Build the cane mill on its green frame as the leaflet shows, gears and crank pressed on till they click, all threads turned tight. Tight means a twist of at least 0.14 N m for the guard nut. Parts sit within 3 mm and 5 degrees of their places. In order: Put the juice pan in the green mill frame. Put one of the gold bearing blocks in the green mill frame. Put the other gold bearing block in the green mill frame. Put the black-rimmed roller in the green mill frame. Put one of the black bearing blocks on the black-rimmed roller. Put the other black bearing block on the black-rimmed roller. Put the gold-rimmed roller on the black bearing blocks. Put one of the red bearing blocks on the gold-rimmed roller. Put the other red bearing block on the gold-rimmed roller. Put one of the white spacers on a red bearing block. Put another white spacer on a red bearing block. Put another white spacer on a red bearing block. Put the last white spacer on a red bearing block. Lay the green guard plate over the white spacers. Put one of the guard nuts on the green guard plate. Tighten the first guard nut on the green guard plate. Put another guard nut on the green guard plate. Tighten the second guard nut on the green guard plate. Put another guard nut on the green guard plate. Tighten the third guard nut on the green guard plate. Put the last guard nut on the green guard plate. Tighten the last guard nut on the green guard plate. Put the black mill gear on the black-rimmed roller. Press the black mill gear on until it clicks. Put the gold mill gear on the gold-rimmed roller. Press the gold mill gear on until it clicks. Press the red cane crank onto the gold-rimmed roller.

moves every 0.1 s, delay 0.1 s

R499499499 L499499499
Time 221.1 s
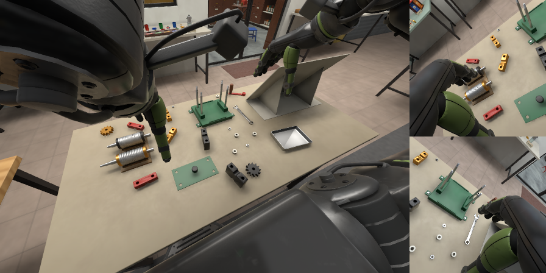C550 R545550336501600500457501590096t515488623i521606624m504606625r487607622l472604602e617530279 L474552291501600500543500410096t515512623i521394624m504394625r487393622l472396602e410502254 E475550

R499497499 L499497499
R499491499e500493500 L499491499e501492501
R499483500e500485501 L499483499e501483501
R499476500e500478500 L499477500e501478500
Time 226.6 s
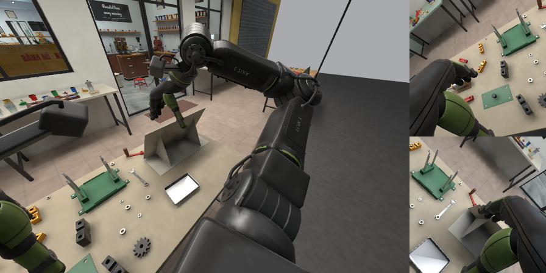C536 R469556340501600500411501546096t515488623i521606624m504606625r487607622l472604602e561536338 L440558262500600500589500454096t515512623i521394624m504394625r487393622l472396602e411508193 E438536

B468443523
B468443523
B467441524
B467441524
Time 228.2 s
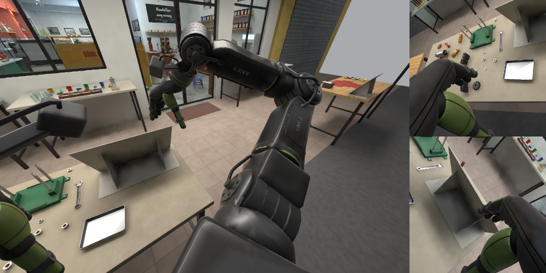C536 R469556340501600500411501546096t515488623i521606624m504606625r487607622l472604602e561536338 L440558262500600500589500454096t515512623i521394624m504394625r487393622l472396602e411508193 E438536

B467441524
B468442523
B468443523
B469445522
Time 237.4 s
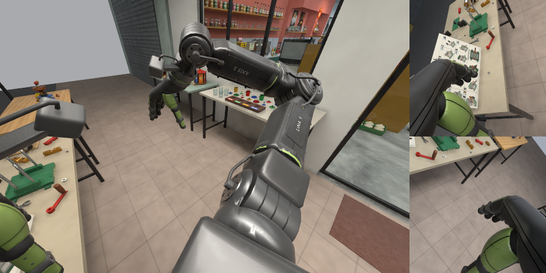C536 R469556339501600500411501546096t515488623i521606624m504606625r487607622l472604602e560535337 L440558261500600500589500454096t515512623i521394624m504394625r487393622l472396602e410508192 E438536

B501493504
B501496502
B500498501
B500497504
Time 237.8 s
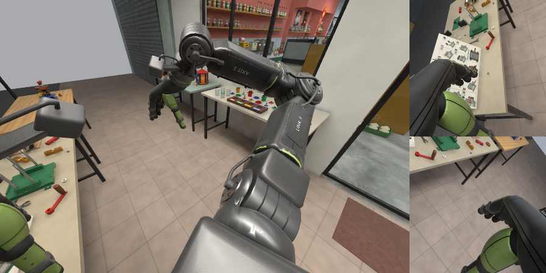C536 R469556339501600500411501546096t515488623i521606624m504606625r487607622l472604602e560535337 L440558261500600500589500454096t515512623i521394624m504394625r487393622l472396602e411508192 E438536

B501494510
B502490517
B503485524
B504480530
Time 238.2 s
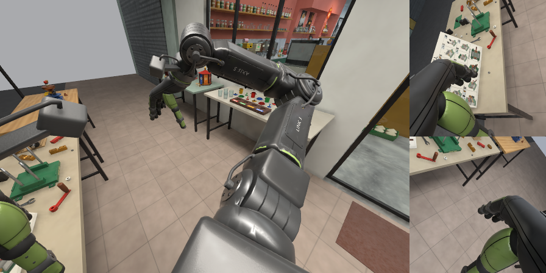C536 R469556340501600500411501546096t515488623i521606624m504606625r487607622l472604602e561536339 L440558262500600501589500454096t515512623i521394624m504394625r487393622l472396602e411508194 E438536

B505477536
B505474542
B506470548
B507466554
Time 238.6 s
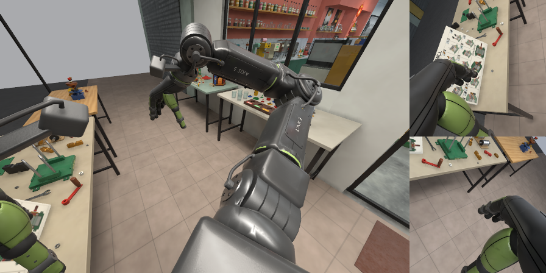C536 R469556340501600500411501546096t515488623i521606624m504606625r487607622l472604602e561536338 L440558262500600500589500454096t515512623i521394624m504394625r487393622l472396602e411508194 E438536

B509463559
B509461564
B510458567
B510455571
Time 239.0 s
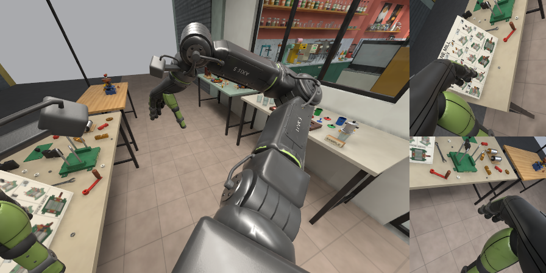C536 R469556340501600500411501546096t515488623i521606624m504606625r487607622l472604602e560536338 L440558262500600500589500454096t515512623i521394624m504394625r487393622l472396602e411508194 E438536

B511454574
B512453577
B513450580
B512450581
